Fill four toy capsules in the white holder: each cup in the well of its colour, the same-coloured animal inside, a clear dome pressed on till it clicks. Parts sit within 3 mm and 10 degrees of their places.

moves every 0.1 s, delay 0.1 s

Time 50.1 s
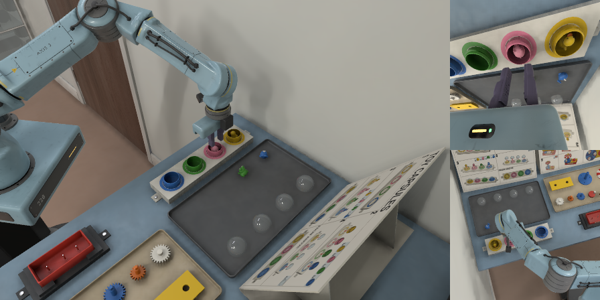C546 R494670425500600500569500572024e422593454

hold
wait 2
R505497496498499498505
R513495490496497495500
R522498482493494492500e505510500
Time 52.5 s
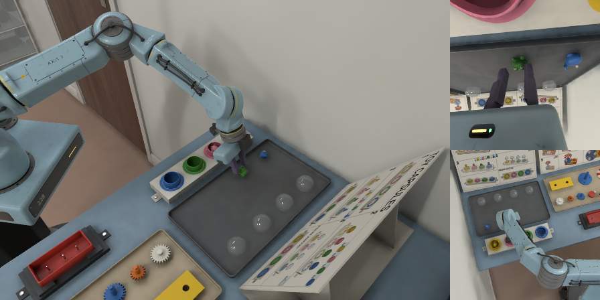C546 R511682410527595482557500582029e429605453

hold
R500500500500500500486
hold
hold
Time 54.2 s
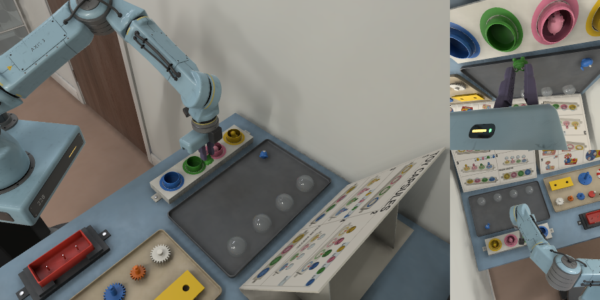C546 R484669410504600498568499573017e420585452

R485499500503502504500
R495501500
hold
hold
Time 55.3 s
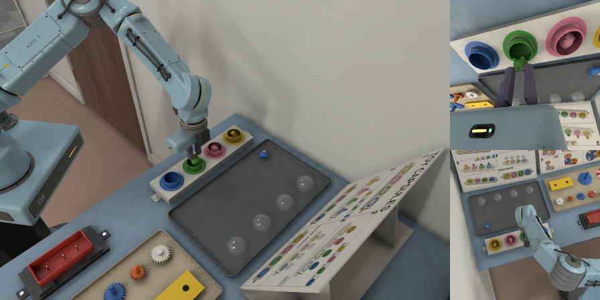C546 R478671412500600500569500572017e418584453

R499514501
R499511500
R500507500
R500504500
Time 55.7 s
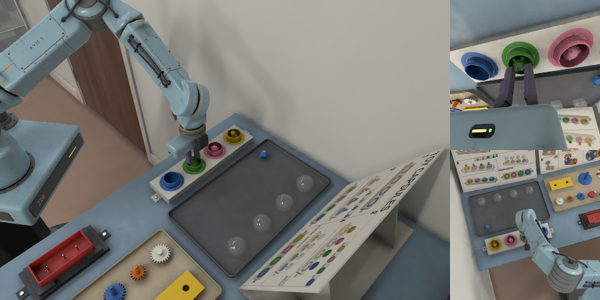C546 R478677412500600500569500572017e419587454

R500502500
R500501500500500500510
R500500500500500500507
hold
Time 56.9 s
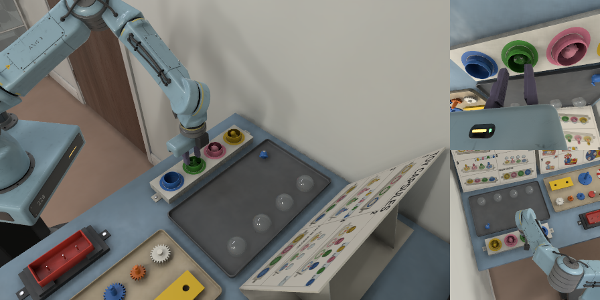C546 R478673412500600500569500572028e418584453

R504493497
R502497498
hold
hold
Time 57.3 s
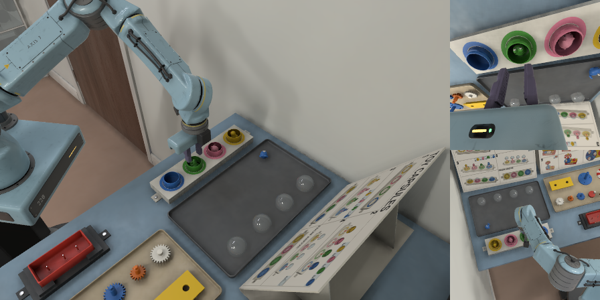C546 R480671411500600500569500572028e419584452

R500500500
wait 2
R507495501502503501500
R515490503504508503500
R525492504505512504500
R531498505507515504500
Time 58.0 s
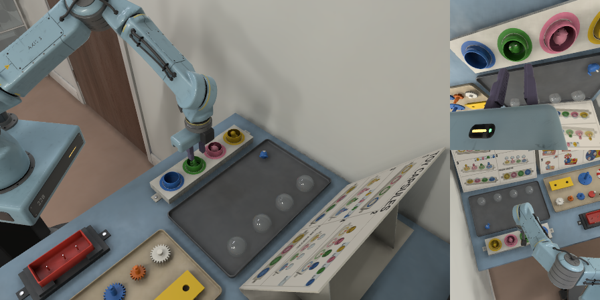C546 R484668412497600504575499566028e422586449

R534502506509517504500
R534502506509518503500
R535502506509518502500e522524478
R535504506510517502500
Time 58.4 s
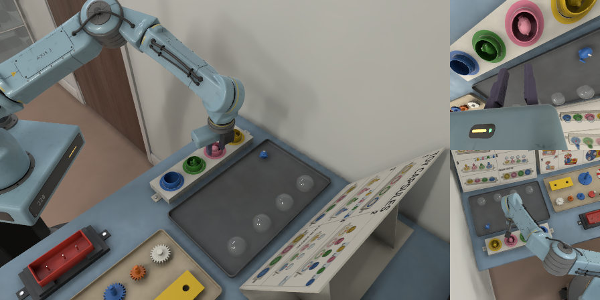C546 R498668415494598517589498545028e432595439

R535505506510517501500
R534506506510517501500
R534507507510517500500
R535507506510518499500
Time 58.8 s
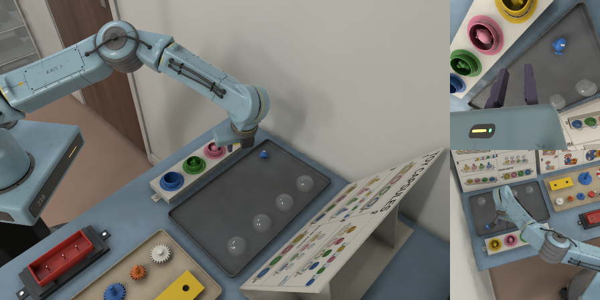C546 R513670418498595531598496520028e441606428

R535508506509518499500
R534511506509517498500
R525512504507512498500
R515510502505507498500
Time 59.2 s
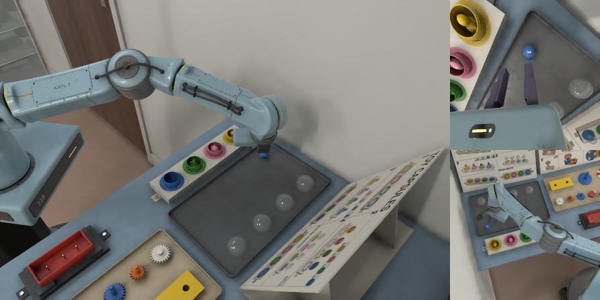C546 R527674420508590542600494495028e446617417

R507507501
R502504501501501499500
hold
hold
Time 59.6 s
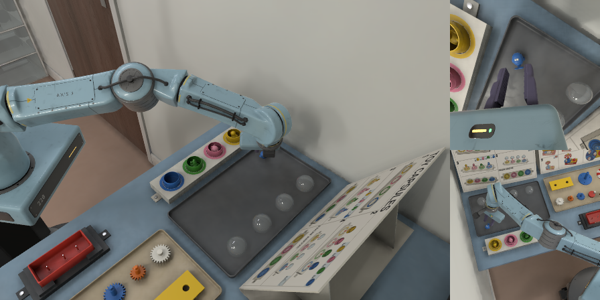C546 R530677421510589545599493490028e446619416

hold
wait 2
R500508499500499500500
R499515499500498500500
R498514499
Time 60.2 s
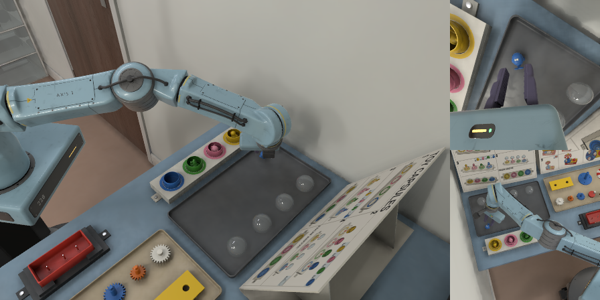C546 R530679421510589545599493491028e446621415

R498507499
R499503500
hold
hold
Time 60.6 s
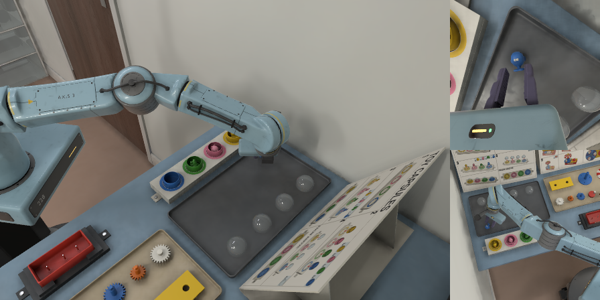C546 R529682420510589545599493492028e446621416

R500500500500500500485
hold
hold
hold
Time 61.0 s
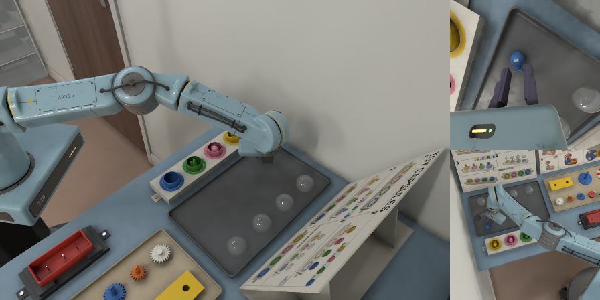C546 R529682420510589545599493492017e446621416

hold
hold
R500500500500500500495
hold
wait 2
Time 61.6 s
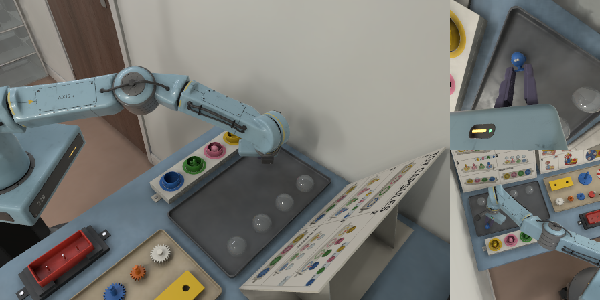C546 R529682420510589545599493492017e446621416

hold
R496490498499498500500e498494506
R491481496497496500500
R479479493494491501500
R467484488490487501500
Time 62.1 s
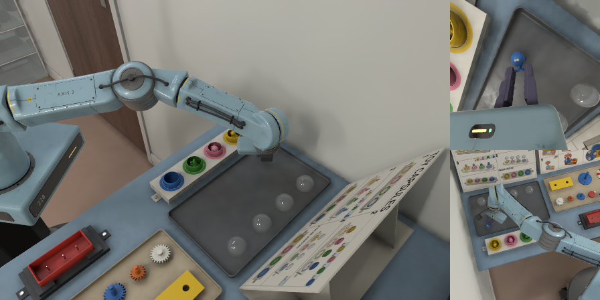C546 R526677419508590543600493497017e445615421

R461488486489485501500
R460490486488484501500
R460492485488484500500
R459492486488483499500e481475529
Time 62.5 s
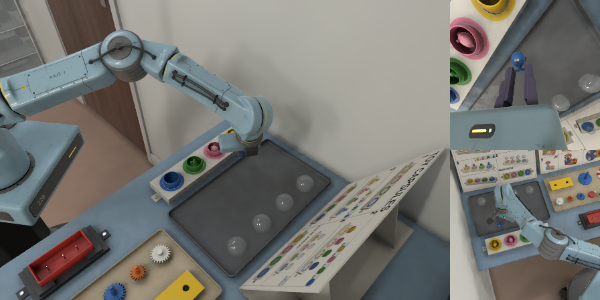C546 R510672413500596529598494520017e437600433

R459494485488483499500
R461495485488484499500
R461495485489484497500
R460495485489484496500
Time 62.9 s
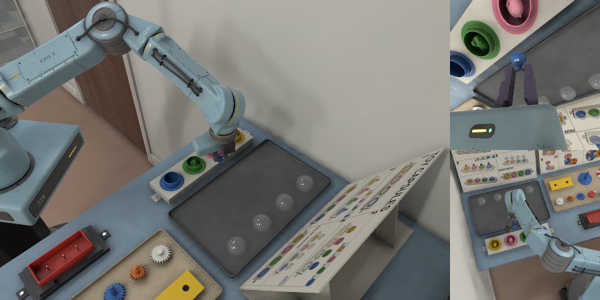C546 R493669406498599512590496544017e428590443

R459496485489484496500
R460497485489484496500e475481521
R460498485489484495500
R462500486490485494500
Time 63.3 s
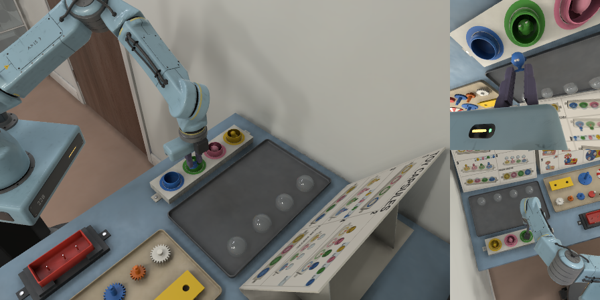C546 R476668400505600497576498565017e417581451

R473501490493489496500
R485502494496494498500
R495502498
R499502499
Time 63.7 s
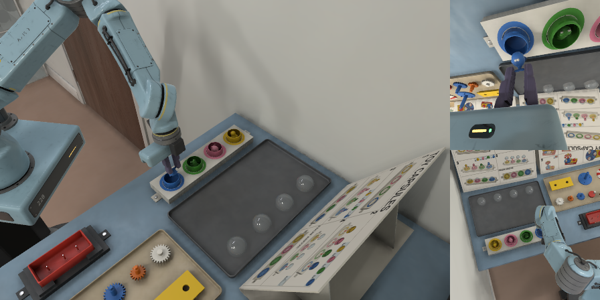C546 R466668396511599490567500575017e413576453

R500502500
hold
hold
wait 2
R496504505
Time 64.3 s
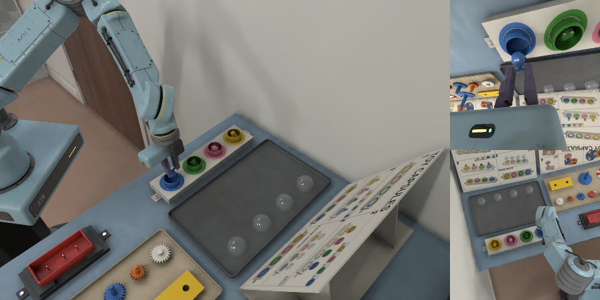C546 R466669396511599490567500575017e413576453

R492508509
R494511508
R497514503
R499514501e505509503
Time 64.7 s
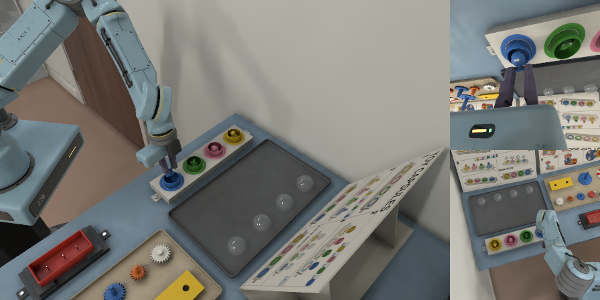C546 R464673399511599490567500575017e412578455

R499511500e504509503
R500507500
R500504500
hold
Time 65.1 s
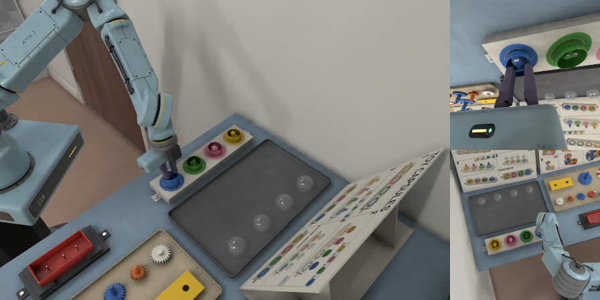C546 R463677399511599490567500575017e414581456

R500501500500499499510
R500500500500499499503
R500500500500500500506
R500499501
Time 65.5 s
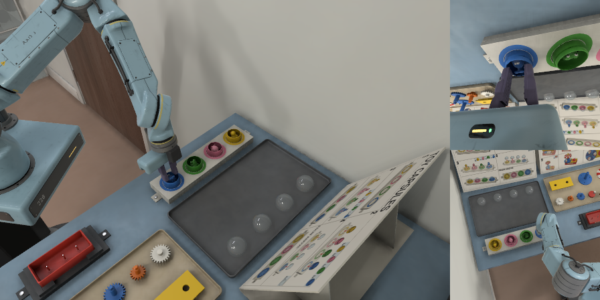C546 R463677399512599490566500575024e414581456

R501497501
R501491501
R501487500
R504486497
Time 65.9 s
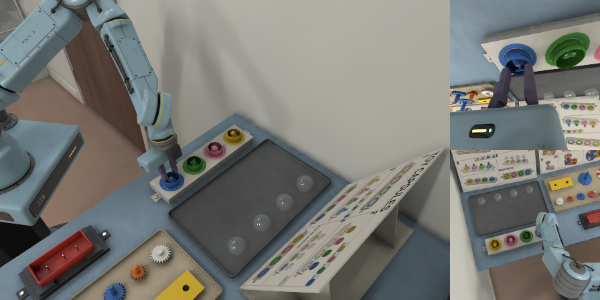C546 R464675399512599490566500575024e412579455

R506488495
R505492496
hold
hold
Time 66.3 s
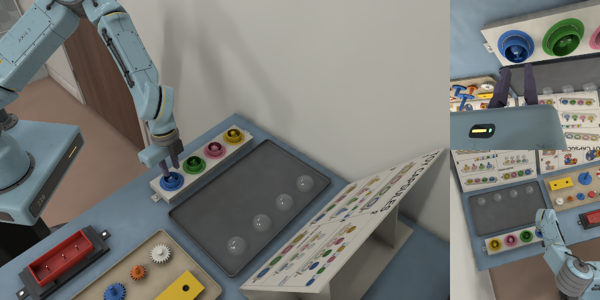C546 R465670398512599490566500575024e412577454

hold
hold
R505493499501504501536
R512486498502509502500
R529486497506520504500
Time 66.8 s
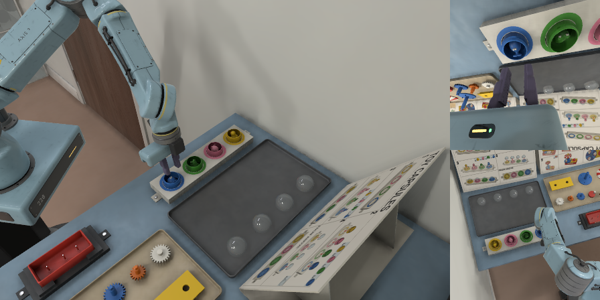C546 R468667397510599490571500571032e413577453

R544488496509531506500e532526482
R551492494511536507500e538531473
R551495495513537505500e538529465
R552497495514537503500e535528461
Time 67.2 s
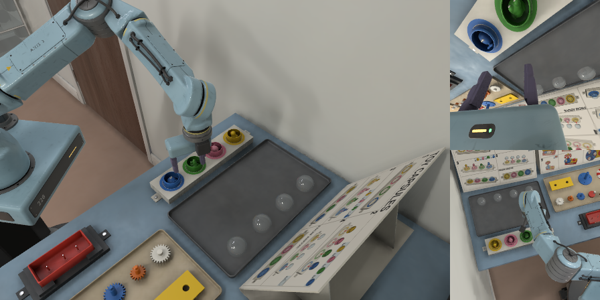C546 R488663396499600504596500527060e428589443

R553499495514537501500
R552500495513537499500
R552501495513537497500
R553503495513537494500
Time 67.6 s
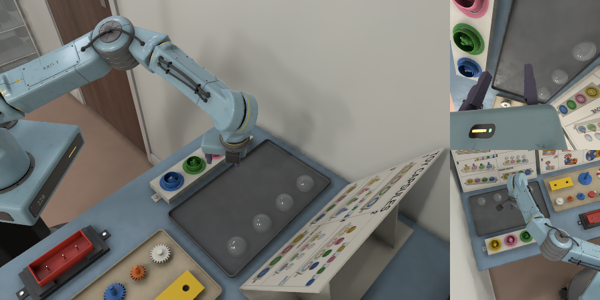C546 R511662394506597522596501472060e440601426

R553504495513537492500
R552505495512537491500
R552506495510537490500e509529483
R550509495508535489500e507530488
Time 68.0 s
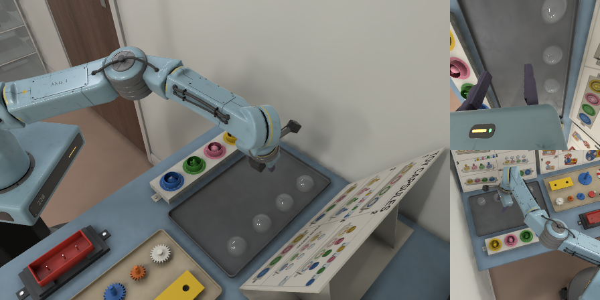C546 R533665392530591527567500425060e445614416

R547511496507533488500
R543516496505530488500
R537523496503527489500
R530524497502521491500
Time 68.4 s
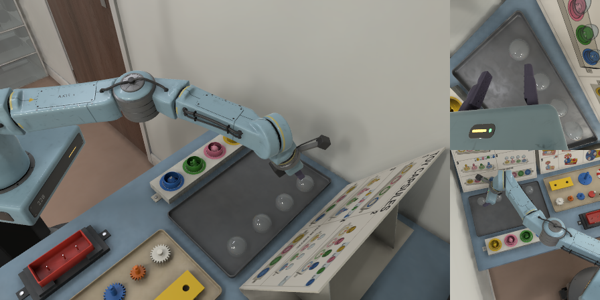C546 R551672390553584515527500404060e448625411

R517516498501511495500
R505507499
hold
R501501501500500499500
